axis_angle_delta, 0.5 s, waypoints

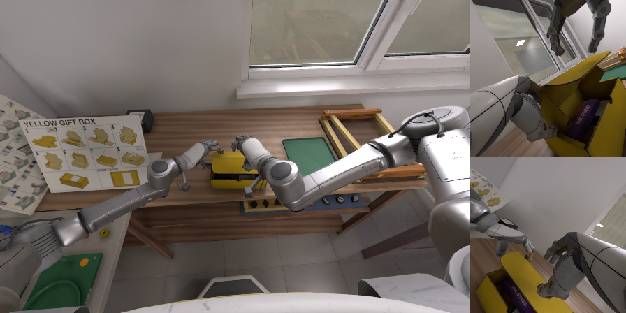R 528 -56 199, 46 19 -87, 81 31 50, 53, tips 13 16 134, 25 85 135, 6 85 136, -11 86 131. L 606 36 102, 35 -51 -78, -58 53 -61, 45, tips 14 -22 134, 25 -84 136, 6 -83 135, -11 -84 132. Base. Camera 129 -6 702, 63 -5 -78, -8 -100 0

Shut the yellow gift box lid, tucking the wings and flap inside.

right position: -0.2 1.0 -1.1; rotation: -0.01 -0.08 -1.00 1.7; gripper: 5.3; thumb: 0.0 0.0 0.0; index: 0.0 0.0 0.0; middle: 0.0 0.0 0.0; ring: 0.0 -0.1 0.0
left position: 0.1 0.0 -0.7; gripper: 5.9; thumb: -0.3 1.9 0.0; index: -0.1 1.0 -0.2; middle: 0.0 0.0 0.0; ring: 0.0 0.0 0.0
base: 0.0 0.0 0.0
